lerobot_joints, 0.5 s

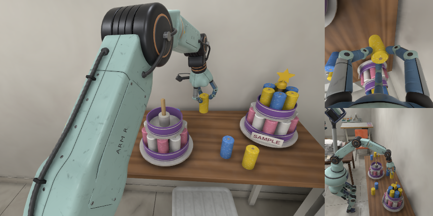R joints 20 36 68 -5 52 22, 611 -255 160, 22 -20 -96, 74 -60 29, 36, tips 0 -25 146, 23 13 146, -23 13 146. Torso joints 251. Base. Camera -82 -164 559, 83 12 -55, 10 -99 -7
{"j1.pos": 20.1, "j2.pos": 35.8, "j3.pos": 68.1, "j4.pos": -4.6, "j5.pos": 52.0, "j6.pos": 22.1, "grip.pos": 25, "thumb_x.pos": 0.0, "thumb_y.pos": -25.0, "thumb_z.pos": 145.7, "index_x.pos": 23.4, "index_y.pos": 12.9, "index_z.pos": 145.7, "middle_x.pos": -23.2, "middle_y.pos": 12.7, "middle_z.pos": 145.6, "t1.pos": 251.1, "forward.pos": 0.0, "left.pos": 0.0, "turn_left.pos": 0.0}

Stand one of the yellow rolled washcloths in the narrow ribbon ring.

{"j1.pos": 17.8, "j2.pos": 18.2, "j3.pos": 85.1, "j4.pos": -5.7, "j5.pos": 53.7, "j6.pos": 24.7, "grip.pos": 15, "thumb_x.pos": 0.0, "thumb_y.pos": -11.0, "thumb_z.pos": 140.2, "index_x.pos": 4.2, "index_y.pos": 2.8, "index_z.pos": 136.2, "middle_x.pos": -4.7, "middle_y.pos": 2.9, "middle_z.pos": 137.1, "t1.pos": 251.1, "forward.pos": 0.0, "left.pos": -0.1, "turn_left.pos": 0.0}
